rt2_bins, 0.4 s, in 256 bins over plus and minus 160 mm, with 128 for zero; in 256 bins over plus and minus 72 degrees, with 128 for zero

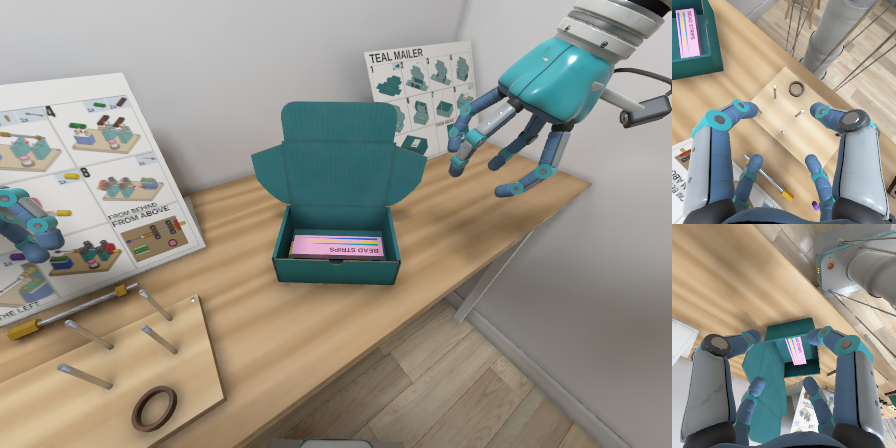R 431 -174 1017, 11 29 -95, -50 84 20, 69, tips 0 -41 123, 41 0 123, 0 41 123, -41 0 123. L 280 304 993, -19 -52 -83, -81 -40 43, 77, tips 0 45 123, 45 0 123, 0 -45 123, -45 0 123. Base. Head 1 43. Camera 159 1 1169, 73 1 -69, 1 -100 0

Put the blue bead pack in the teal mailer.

0 128 128 128 128 128 128 114 128 128 128 128 128 128 128 128 128 128 128 128 81 214 129 129 115 118 100 128 128 128 128 128 128 128 128 128 128 128 128 128 128 128 128 128
